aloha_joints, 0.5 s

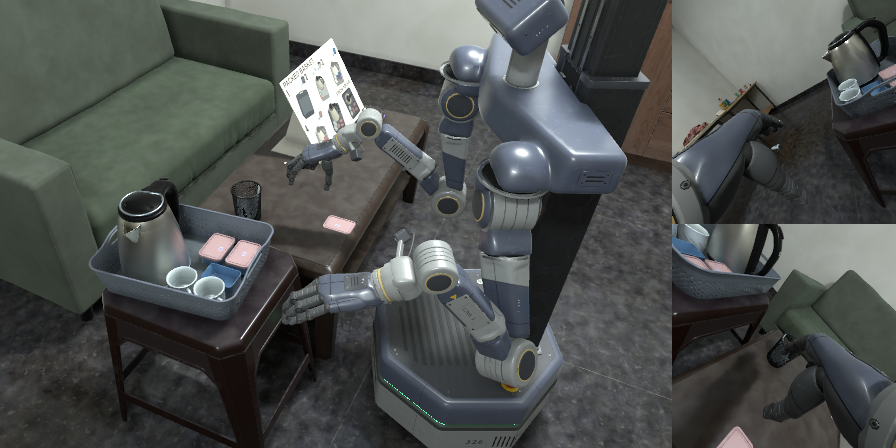R joints 17 1 -4 124 10 -77 -10, 448 -246 567, 21 1 -98, 98 -2 21, 83, tips 15 -2 124, 23 96 126, 6 96 125, -10 40 66, -21 39 59. L joints 92 33 -53 130 50 -81 -4, 420 349 700, 41 0 -91, -91 0 -41, 96, tips 15 12 123, 21 -106 124, 4 -106 125, -13 -107 122, -28 -104 102. Torso joints 236. Base. Camera 425 1017 1477, -3 -77 -64, -100 2 3
[1.608, 0.571, -0.927, 2.271, 0.872, -1.421, -0.062, 1.00, 0.015, 0.012, 0.123, 0.021, -0.106, 0.124, 0.004, -0.106, 0.125, -0.013, -0.107, 0.122, -0.028, -0.104, 0.102, 0.302, 0.015, -0.067, 2.168, 0.178, -1.341, -0.178, 0.87, 0.015, -0.002, 0.124, 0.023, 0.096, 0.126, 0.006, 0.096, 0.125, -0.010, 0.040, 0.066, -0.021, 0.039, 0.059, 0.236, 0.000, 0.000, 0.000]

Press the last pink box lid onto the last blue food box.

[1.607, 0.571, -0.928, 2.271, 0.871, -1.420, -0.062, 1.00, 0.015, 0.012, 0.123, 0.021, -0.106, 0.124, 0.004, -0.106, 0.125, -0.013, -0.107, 0.122, -0.028, -0.104, 0.102, 0.278, -0.245, -0.106, 2.221, -0.121, -1.293, 0.150, 0.87, 0.015, -0.002, 0.124, 0.023, 0.096, 0.126, 0.006, 0.096, 0.125, -0.010, 0.040, 0.065, -0.021, 0.039, 0.059, 0.236, 0.000, 0.000, 0.000]
